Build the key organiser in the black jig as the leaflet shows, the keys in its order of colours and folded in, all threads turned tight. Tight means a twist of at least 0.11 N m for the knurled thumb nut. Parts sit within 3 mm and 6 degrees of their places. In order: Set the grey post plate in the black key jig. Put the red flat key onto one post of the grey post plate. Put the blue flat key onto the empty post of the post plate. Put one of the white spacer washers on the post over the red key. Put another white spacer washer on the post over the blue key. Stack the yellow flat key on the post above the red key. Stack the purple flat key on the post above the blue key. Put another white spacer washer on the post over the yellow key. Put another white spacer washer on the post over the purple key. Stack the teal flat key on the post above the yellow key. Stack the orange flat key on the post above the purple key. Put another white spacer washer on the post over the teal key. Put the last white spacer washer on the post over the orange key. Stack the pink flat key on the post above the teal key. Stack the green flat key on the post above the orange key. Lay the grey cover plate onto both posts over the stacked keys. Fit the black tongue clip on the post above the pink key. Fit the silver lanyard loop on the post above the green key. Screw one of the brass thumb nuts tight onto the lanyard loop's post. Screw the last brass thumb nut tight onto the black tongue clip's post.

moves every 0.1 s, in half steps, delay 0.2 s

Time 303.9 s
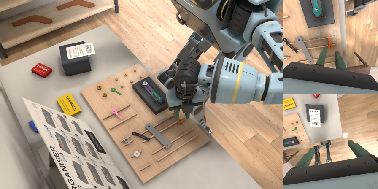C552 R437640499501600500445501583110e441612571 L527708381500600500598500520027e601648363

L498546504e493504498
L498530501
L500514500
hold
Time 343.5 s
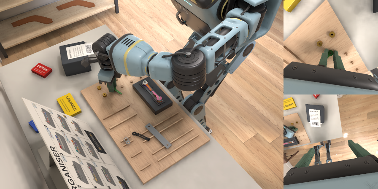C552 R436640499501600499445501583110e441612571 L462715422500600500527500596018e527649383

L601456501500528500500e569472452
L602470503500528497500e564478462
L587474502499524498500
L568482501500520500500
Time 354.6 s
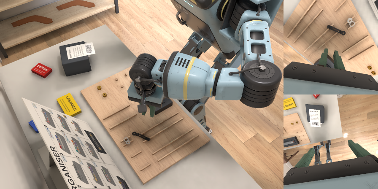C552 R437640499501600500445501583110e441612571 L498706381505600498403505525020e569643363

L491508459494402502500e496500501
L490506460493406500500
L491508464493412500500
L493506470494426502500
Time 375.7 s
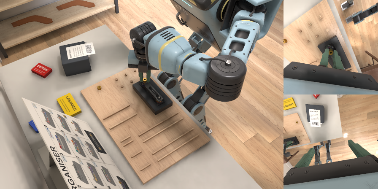C552 R437640499501600499445501583110e441612570 L494706423500600500597500476015e549644369

L501500502500618500500
L501500502500618500500e498500501
L501500502500618500500
L501500502502618499500
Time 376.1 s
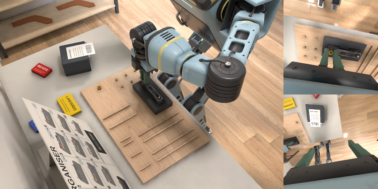C552 R437640499501600500445501583110e441612570 L494706423499600500543500410015e549645369

L501500502502618499500e500502500
L501500502500610500500
L501500502500568500500
L500500500502526499500
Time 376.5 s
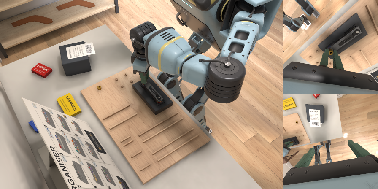C552 R437640499501600500445501583110e441612570 L494706423500600500468500405015e549645369

hold
hold
L501500502500452500510
L501500502500406500508e500496500
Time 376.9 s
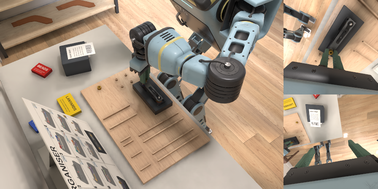C552 R437640499501600499445501583110e441612570 L494706423500600500440500420015e549645369

L500500500500388500500
L499500498500386500500e500496500
L502500499500386500500
L502500499500388500500e500494503
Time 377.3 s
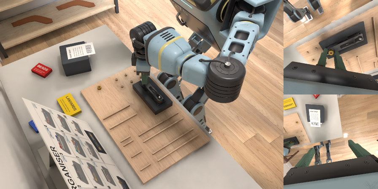C552 R437640499501600499445501583110e441613570 L494706423500600500503500400023e548645369

L500500500500386500500
L500502500500386500500
L500504500500388500500e497496502
L499498498500388500500
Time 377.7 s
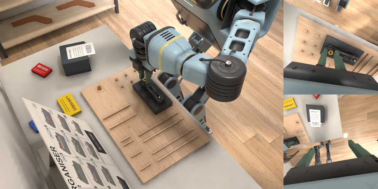C552 R437640499501600499445501583110e441611571 L495706423500600500577500436023e549644369

L500498500500386500500
L500500500500386500500e498496501
L500500500500384500500
L500498500500388500500
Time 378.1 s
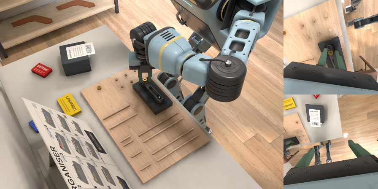C552 R437640499501600499445501583110e441612571 L494706423500600500599500516023e549644369

L500500500500386500500e500498500
L500502500500386500500
L500500500500386500500e500496500
L500498500500386500500
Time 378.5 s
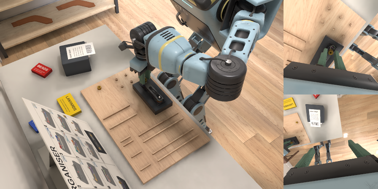C552 R437640499501600500445501583110e441612570 L494706423500600500553500585023e549643369

L500500500500386500500e500496500
L500500500500386500500
L500500500500386500500e500496500
L498500501500384500500
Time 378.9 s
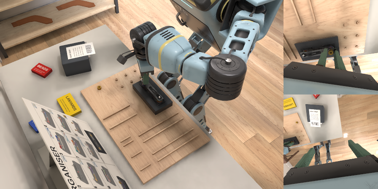C552 R437640499501600500445501583110e441613570 L494706423500600500470500596023e549643369

L498500501500382500500e498496501
L500500500500384500500
L500500500500396500477e502496499
L500502500500470500500
